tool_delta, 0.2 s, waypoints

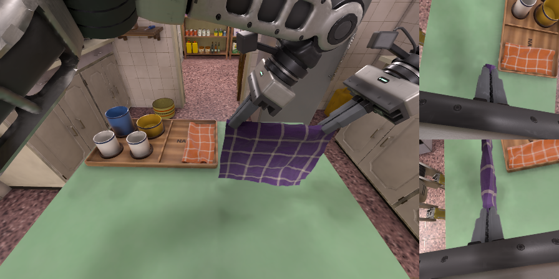R 246 205 272, -64 77 -2, -3 0 100, 2. L 56 205 291, -52 85 5, 10 0 100, 2. Base. Camera 452, 0 67 75, 100 0 0

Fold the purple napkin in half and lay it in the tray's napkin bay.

R511506506490502512498 L507532505490502514499 B500500500
